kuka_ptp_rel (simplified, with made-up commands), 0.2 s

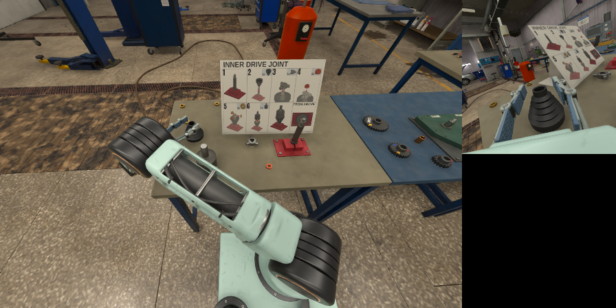R joints -61 67 -4 76 -81 93 -37, 550 321 84, 78 -63 1, -63 -78 1, 66. Torso joints 260. Base. Head 0 53. Camera -5 135 589, 61 0 -79, 0 -100 0

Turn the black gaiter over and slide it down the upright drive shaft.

PTP_REL {A1 0.00, A2 0.18, A3 0.00, A4 -0.10, A5 0.02, A6 -0.01, A7 0.09}
GRIP(27.1)
